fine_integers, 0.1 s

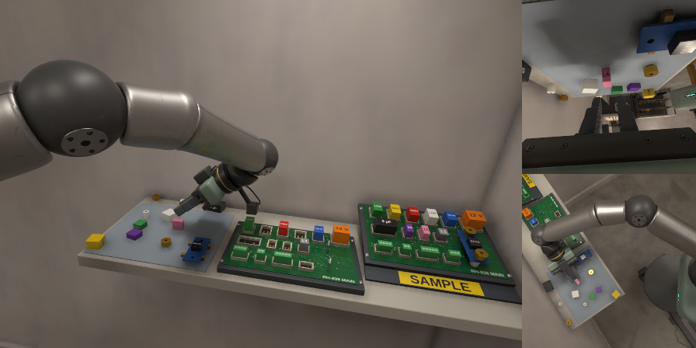R 592 96 61, -51 58 -63, -75 -66 1, 22. Base. Camera 323 -486 401, 61 70 -37, 77 -63 6
59210,9593,6056,-23289,10627,11093,2154,0,0,0

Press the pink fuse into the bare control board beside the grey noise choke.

59230,9613,6144,-23260,10660,11083,2154,1,-5,0
